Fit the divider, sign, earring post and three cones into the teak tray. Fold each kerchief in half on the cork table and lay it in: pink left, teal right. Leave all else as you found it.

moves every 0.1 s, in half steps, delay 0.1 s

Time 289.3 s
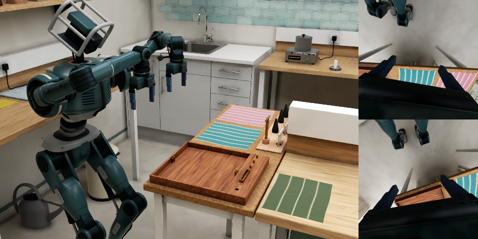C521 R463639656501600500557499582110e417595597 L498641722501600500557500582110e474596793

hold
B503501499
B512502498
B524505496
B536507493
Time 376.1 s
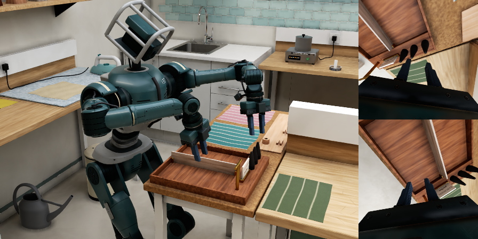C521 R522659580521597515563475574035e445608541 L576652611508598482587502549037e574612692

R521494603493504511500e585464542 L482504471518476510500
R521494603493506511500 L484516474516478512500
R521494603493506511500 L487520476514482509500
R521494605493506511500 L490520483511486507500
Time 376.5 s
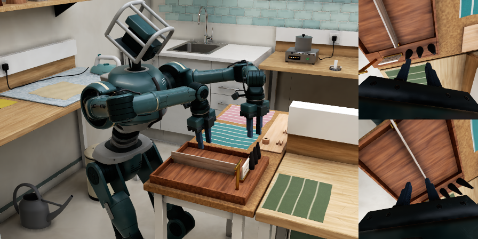C521 R527658603513599509568485572035e464601552 L572653604502600496577501564037e571611679

R521494605494506509500 L494514492505492503500
R521494605496504509500 L499506498
R520494601495504511500
R519494595494506509500
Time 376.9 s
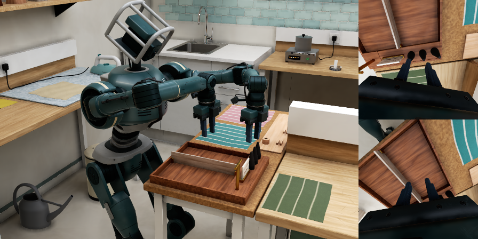C521 R531656626505600504571493570035e481597569 L571655603500600500573500568037e570612677

R516496580494504507500 L500500500
R511498558497502505500e530492558
R507498532
R503500513
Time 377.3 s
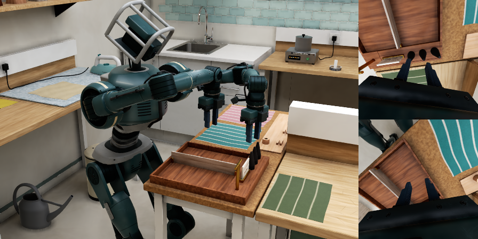C521 R534656641500600500573500568035e488596582 L571655603500600500574500568037e570612677

R500500502
hold
hold
B499502503
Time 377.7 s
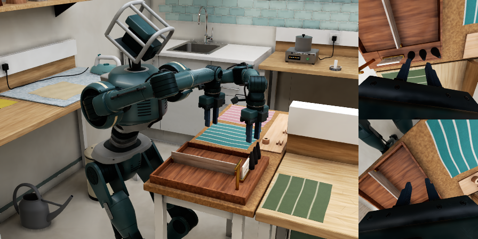C521 R534656642500600500573500568035e488596582 L571655603500600500574500568037e570612677

B496507512
B492514524
B488521536
B484526545
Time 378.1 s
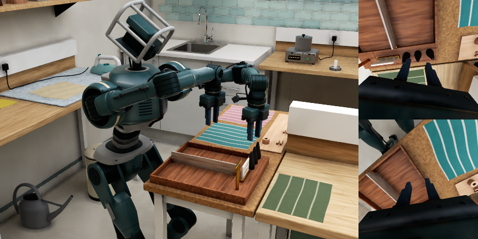C521 R536656650500600501570499572035e495596591 L574655613500600500570500571037e570612691

B482530551
B480532555
B480532556
B481530552
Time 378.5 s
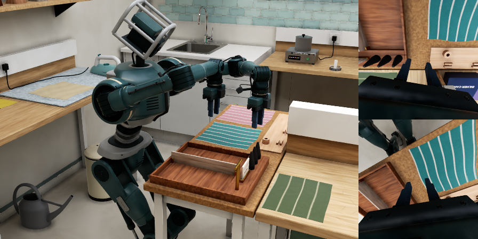C521 R539656679500600500558500582035e508596615 L583655648500600500558500581037e566612725

B484526545
B487521537
B492514526
B496507514
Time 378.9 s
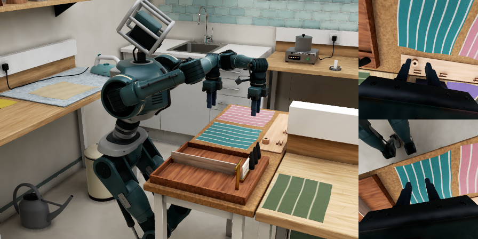C521 R538656703500600500547500588035e515596633 L585655678500600499547501588037e560612749

hold
hold
hold
hold
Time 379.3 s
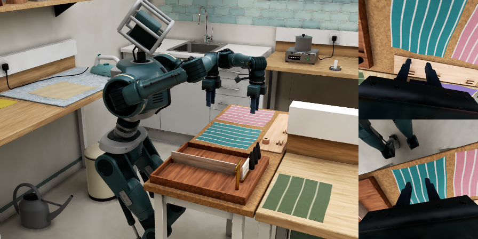C521 R538656705500600500546500589035e515596633 L585655681500600500546500589037e560612750

R500502500 L500502500
R500514500 L500514500
R500532500 L502532500
R500560502 L503558503
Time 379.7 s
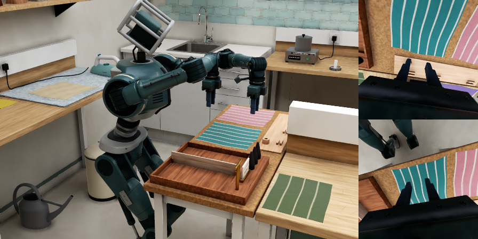C521 R538658705500600500546500589035e516597634 L586657681500600500546500589037e560614751

R500580502 L504578501
R500588502 L504588501
R498586501 L503586503
R498568501 L503564503
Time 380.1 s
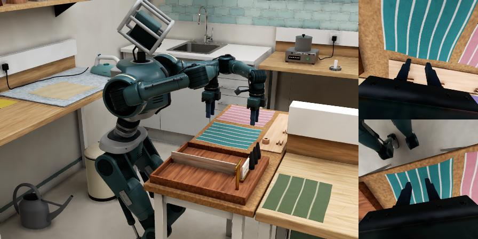C521 R538675705500600500546500589035e519606635 L586674681500600500546500589037e561622751

R500544502 L502540500
R500520500498502500500 L500520500
R500506500
R500500500500500500500 L500500500
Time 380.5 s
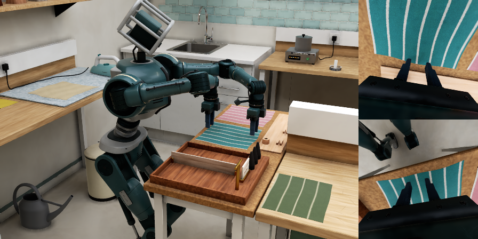C521 R538683706500600500546500589035e520609636 L587682681500600500546500589037e561625752

hold
hold
hold
R500508500 L500510500
R500518498 L500522500
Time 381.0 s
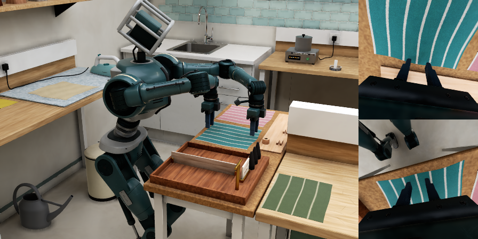C521 R538683706500600500546500589035e520609636 L587682681500600500546500589037e561625751

R502526499 L502530499
R500530498 L502532499
R500524498 L500524500
R500512500 L500514500
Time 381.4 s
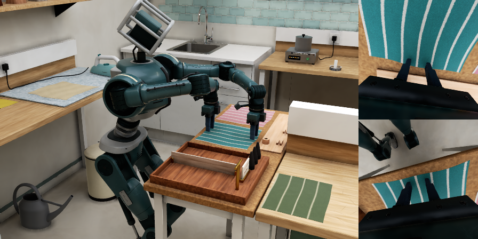C521 R538689705500600500546500589035e520612636 L587689681500600500546500589037e561628751

R500510500
L500508500500502500497
R500510500500500502503 L500508500500502500490
hold
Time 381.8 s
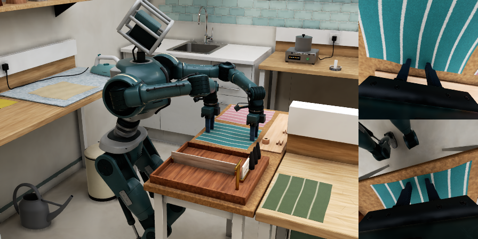C521 R538689705500600500546500589036e520612635 L587689681501600500546500589032e561628751

L502508500500500502509
R501510502498500500500
hold
hold
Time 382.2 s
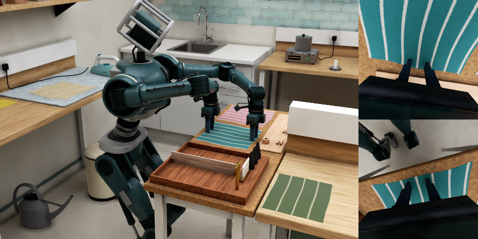C521 R538689705500600500546500589037e520612636 L587689680500600499547500588036e561628751

R500506502500500502490 L501508506502500500490
R499504504500500502490 L501506506502500500490
R498504501498500501490 L499506506500500500490
R496504501498500500490 L497504503500500500490
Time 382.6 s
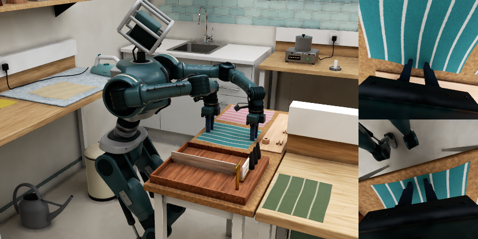C521 R538689706500600500546500589023e520612636 L587689681500600500547500589024e561628751

R494504499498500500490 L495504503500500500490
R494504499500500502491 L496504501500500502491
R496504499500500502493 L498504501501500502493
R496502501 L499504504
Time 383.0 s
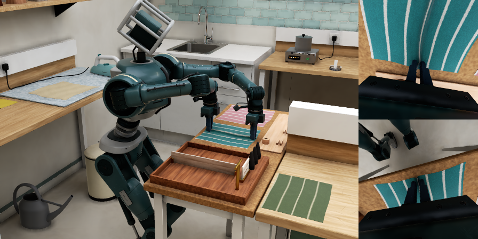C521 R537689706500600500546500589004e520612636 L586689681500600499547500588004e561628752

R498502501498500500495 L498504501500500500495
hold
L500504502
hold
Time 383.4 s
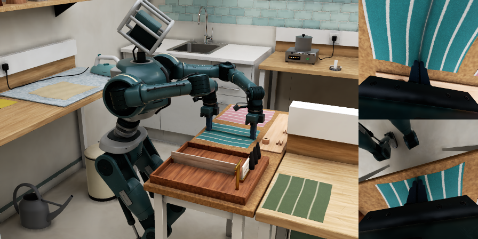C521 R537689706501600500546500589002e520612636 L586689681500600499547500588002e561628752

R498502500
R498498500 L500498502
R498490500 L500492502
R500474502 L500474500
R500458502e494472499 L500458500
R500444500 L500444500
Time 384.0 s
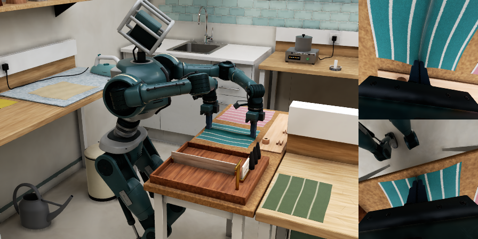C521 R537684706500600500546500589002e520609636 L586684682500600500547500588002e561626752

R500434500 L500434500
R500430500 L500428500
R500428500 L500428500
R500432500 L500432498
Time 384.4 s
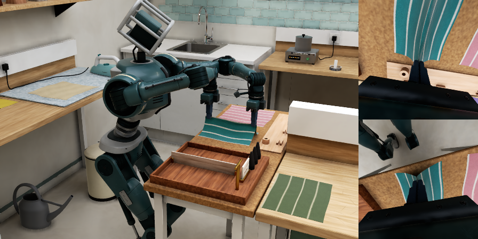C521 R537669706500600500546500589002e518601635 L586668682500600500547500588002e561619752

R500442500 L500442500
R500456500 L500456500
R500472500 L500472500
R500488500 L502486500
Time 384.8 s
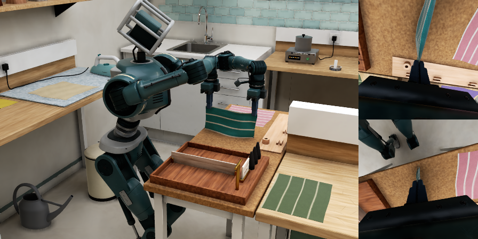C521 R537659706500600499546500589002e516597634 L586659682500600500547500588002e560614751

hold
R500500500
hold
hold
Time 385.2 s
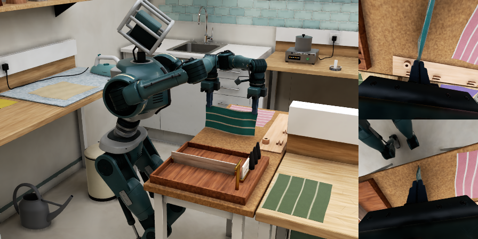C521 R537658706500600499546500589002e516597634 L586658682500600500547500588002e560614751

hold
L500502498
hold
hold
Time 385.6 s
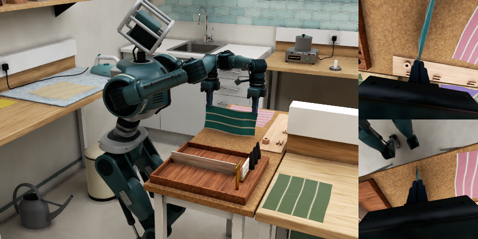C521 R537658706500600499546500589002e516597634 L586658681500600500547500588002e560614751

hold
L500500498
R497504493 L497504493
R493510486 L493510486
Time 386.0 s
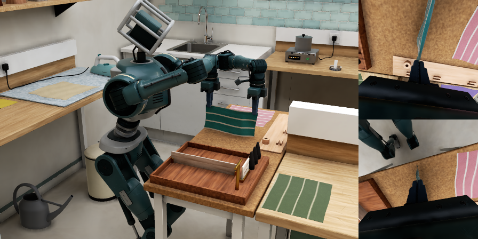C521 R537659705501600499546500589002e516597634 L586658681500600500547500588002e560614751

R486520474501500502500 L486520474
R482530465 L482528465e500502473
R479538458e495506460 L479536458e501508469
R477542456 L477540458
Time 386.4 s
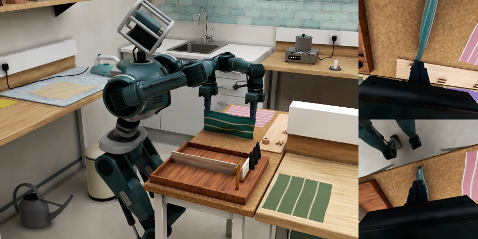C521 R533665698500600500546500589002e515599626 L582664674500600500547500588002e560616745

R476546455 L475548457
R476552455 L477552456
R476552455 L478552454
R477550456 L477550456
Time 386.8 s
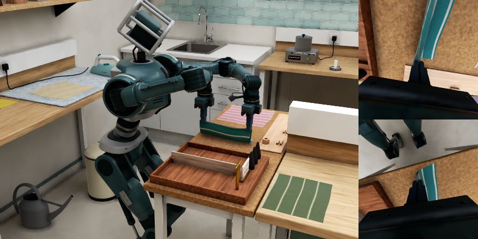C521 R528675689500600500546500589002e514602617 L577675664500600500547500588002e560621737

R479544460 L479546460
R480540462 L480540462
R483534467 L483534467
R486528472 L486528472
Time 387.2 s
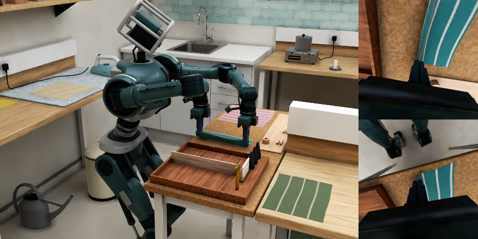C521 R524684681500600500546500589002e513606610 L573684656500600500547500588002e559626730

R490520481 L490520481
R493514486498500500510 L493514488500500500510
R496506493498500500507 L497506493500500500507
R499500498500500500515 L499502498500500500520
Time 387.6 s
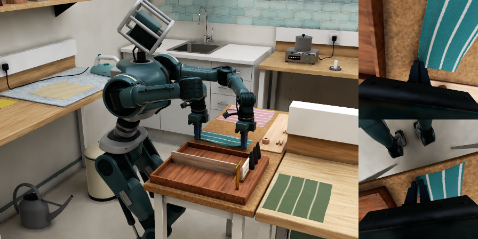C521 R522687677500600500546500589012e512607608 L571687653500600500547500589009e558627727

R500498498 L499498498
R499496498500500500516 L499496498500500500519
R499488498 L499488498
R499478498 L499478498
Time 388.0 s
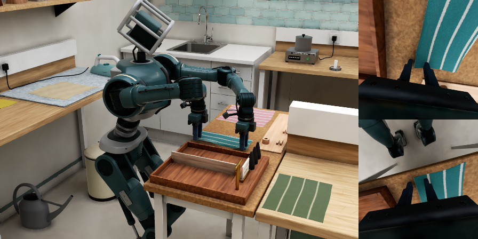C521 R522686677500600500546500589030e511607607 L571686652500600500546500589030e558627726

R500474500 L500474500
R500476500 L500474500
R500484500 L500484500
hold
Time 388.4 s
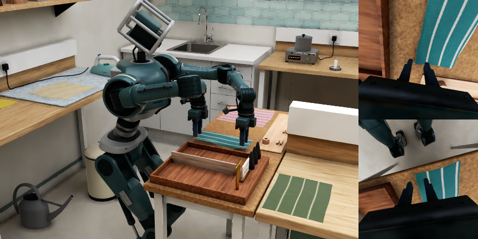C521 R521681677500600500546500589030e510604606 L571681652500600500547500589030e558624726

hold
hold
R500510500505500497500 L500510498505500497500
R500522498507500496500e496508489 L499520498507500496500
R499530496509500496500e495514485 L497530497509500496500
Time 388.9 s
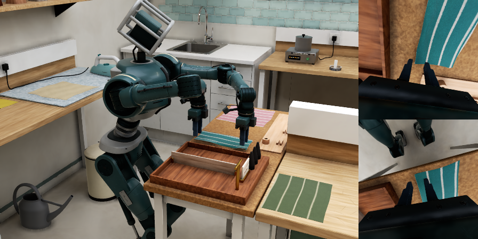C521 R521683677501600502546498589030e510605605 L571682652501600502547498588030e557625724

R499534498509500496500e496518481 L499532498510500494500
R498526500507500496500 L499526498507500496500
R500514500503500497492 L500514500502500499492
R501506502 L501506502
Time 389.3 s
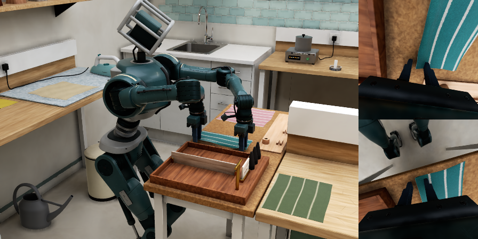C521 R521689676504600507546492588029e509608603 L570688652504600508546491588030e556627721

R503502507500500500489 L504502507500500500486
R504502509 L504500507
R504500509502500500493 L504500507500500500493
R506500510 L504498507
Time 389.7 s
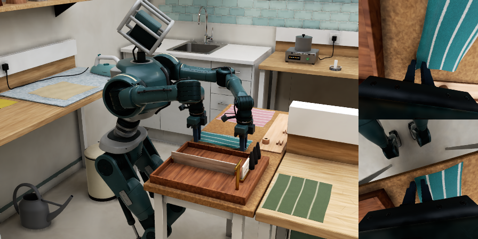C521 R522689677504600507546492588011e510608604 L571689653504600508546491588010e557627722

R506502510 L504498509500500500495
R506502510 L504500509
R504502509 L504500507
hold
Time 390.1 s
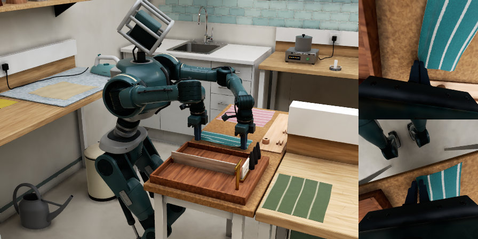C521 R523689679504600508546491588007e511608605 L572688654504600508546491588002e557626724

L501500502
hold
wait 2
R502496500 L500494500
R502484500 L500482500
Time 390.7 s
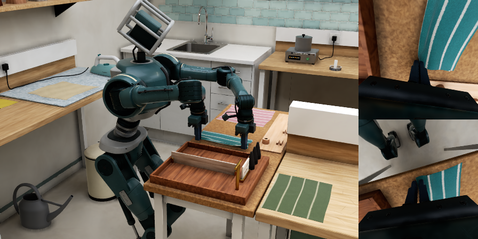C521 R523688679504600508546491588006e511608605 L572688655504600508546491588002e557626724

R502464500500500500495 L500462500
R500444500 L500444498
R500430500 L500430500
R500422500 L500422500
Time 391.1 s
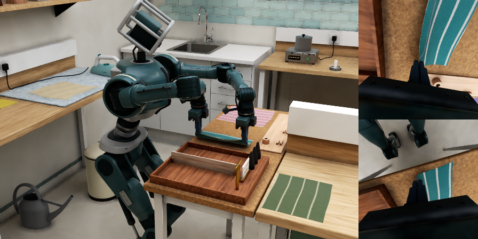C521 R523677680504600508546491588002e508603604 L572677655504600507546491588002e557621725

R500416500 L500416500
R500414500e480456499 L500414500
R500422502500498502500 L501420502500498500500
R500430502498496501500 L502430509500494500500
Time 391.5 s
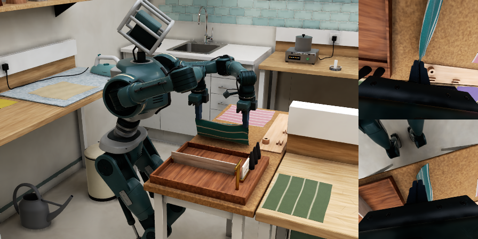C521 R523659680504600508545491589002e504594603 L572658655504600507546492588002e556612724

R502448500498488501500 L505448522500488500500
R502466500498482500500 L508466535498482501500
R502482500496476501500 L511482548496476501500
R502490500496472501500 L512492554496472501500
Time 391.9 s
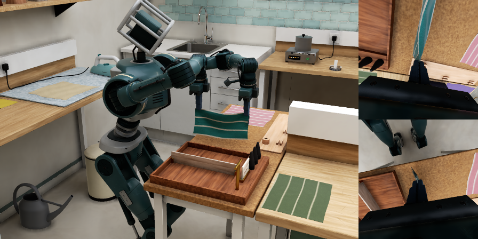C521 R523651680503600506534493594002e503592604 L574650662503600506534493594002e557608731

R503496503496470501500 L512496556496470501500
R502496500496470501500 L512496554496470501500
R502496500496470501500 L512496554496470501500
R502496500496472501500e504498509 L512494556495470503500
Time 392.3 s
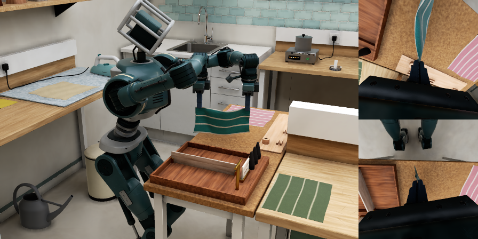C521 R524650680501600503512497599002e505593605 L576649674502600503513497599002e559608744

R502496500496472501500 L512494554498472501500
R502496500496474501500 L511496550498476501500
R502498500498480501500 L508498537498480501500
R502498500498488500500 L505498522498488501500
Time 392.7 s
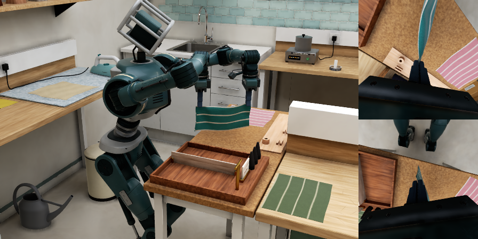C521 R524649680500600500494500600002e506594607 L579648684500600500494500600002e559609755

R500498500498494500500 L504500511500494500500
hold
L500500500
hold
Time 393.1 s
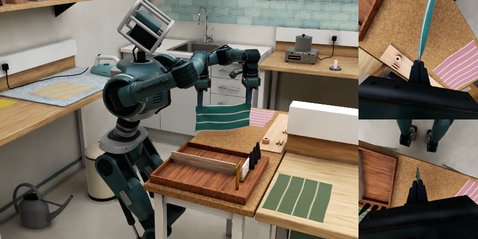C521 R524649680500600499491501600002e506593607 L579648686500600500491500600002e559609756

hold
hold
B500499499
B501497491
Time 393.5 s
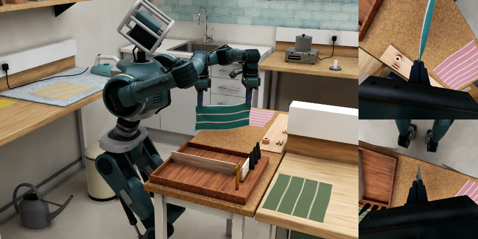C521 R524649680500600499492501600002e506593607 L579648686500600500492500600002e559609756

B503494478
B506491463
B507487450
B508484440
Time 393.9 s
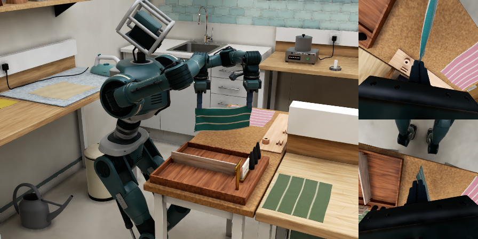C521 R523649669500600499502501600002e497593598 L578648669500600500502500600002e565609741

B509481433
B510480428
B510481427
B509481429
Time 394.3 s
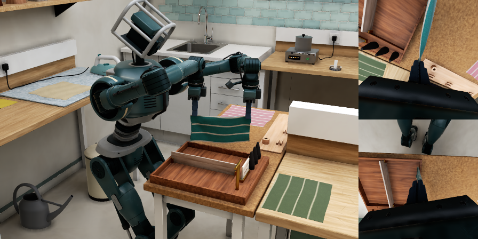C521 R515649645500600500523500597002e476593581 L569648633500600500523500597002e572609706

B509483435
B508485443
B506488455
B504491467
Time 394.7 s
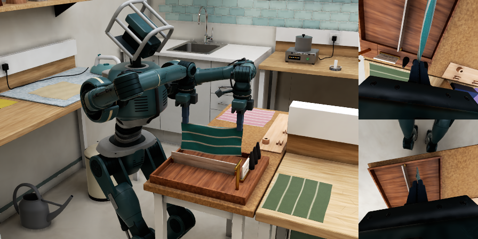C521 R505649627500600500539500592002e455593571 L556648606500600500539500592002e572609678

B502495481
hold
hold
hold
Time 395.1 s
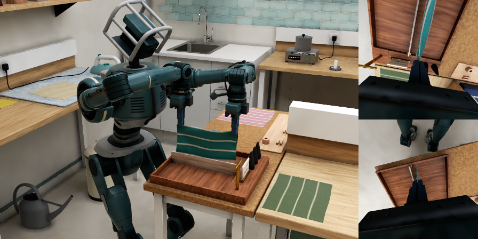C521 R503649624500600500542501591002e451593570 L553648602500600500542500591002e571609673

hold
hold
hold
hold
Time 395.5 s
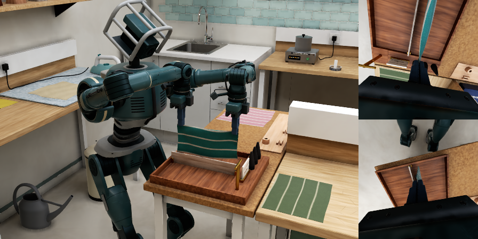C521 R503649624500600500542501591002e451593570 L553648602500600500542500591002e571609673

hold
hold
hold
hold
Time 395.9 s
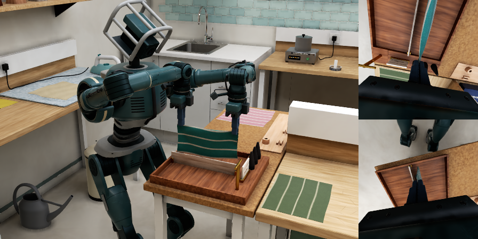C521 R503649624500600500542501591002e451593570 L553648602500600500542500591002e571609673

hold
hold
hold
hold
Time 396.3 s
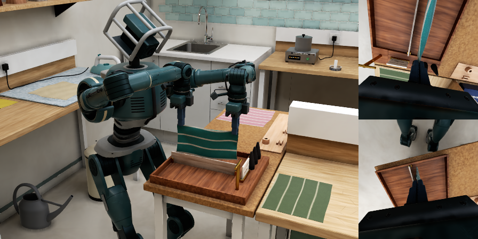C521 R503649624500600500542501591002e451593570 L553648602500600500542500591002e571609673

hold
hold
hold
hold
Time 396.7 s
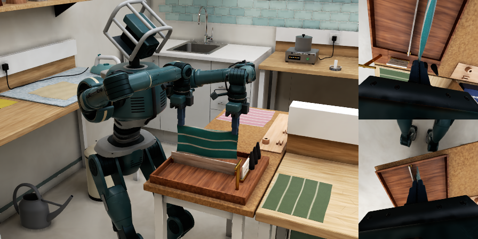C521 R503649624500600500542501591002e451593570 L553648602500600500542500591002e571609673

R499506494 L499506494
R499514487 L495514485
R496522474 L491522469
R491526461 L486528456
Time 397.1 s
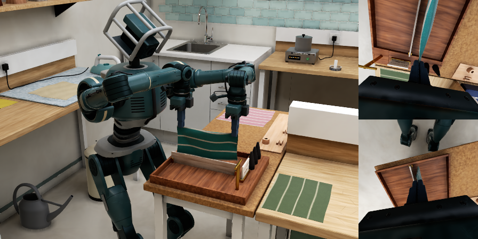C521 R503651621500600500542501591002e450595568 L552651598500600500542500591002e570610670

R483528449 L480530446
R476528443 L475530441
R474538443 L474538443
R475548447 L475548447
